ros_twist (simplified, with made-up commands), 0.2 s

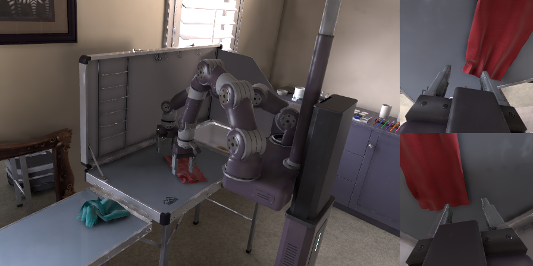R 594 -62 843, 0 0 -100, 50 87 0, 67. L 400 52 844, -1 0 -100, -50 -87 0, 67. Base. Camera -389 1166 1580, 51 -78 -37, -81 -58 11

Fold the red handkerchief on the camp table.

right_twist: {linear: {x: -0.024, y: -0.046, z: 0.117}, angular: {x: 0.00, y: 0.00, z: 0.00}}
right_gripper: {position: 0.075}
left_twist: {linear: {x: -0.028, y: -0.047, z: 0.114}, angular: {x: -0.01, y: 0.00, z: -0.01}}
left_gripper: {position: 0.075}
cmd_vel: {linear: {x: 0.000, y: 0.000}, angular: {z: 0.00}}
